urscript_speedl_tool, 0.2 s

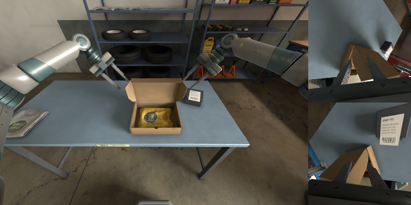R 199 357 561, -58 82 -1, 71 50 -49, 54. L -184 358 558, 58 82 1, 70 -50 50, 55. Base. Head 0 42. Camera 581, 0 67 74, 100 0 0

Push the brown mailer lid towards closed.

speedl(in_tool([-0.051, -0.037, 0.071, -0.01, 0.01, -0.02]), a=5) # right
rq_move(147) # right
speedl(in_tool([-0.054, 0.038, 0.069, 0.01, -0.02, 0.02]), a=5) # left
rq_move(146) # left
set_base([0.000, 0.000, 0.00])
set_head([0.00, 0.00])
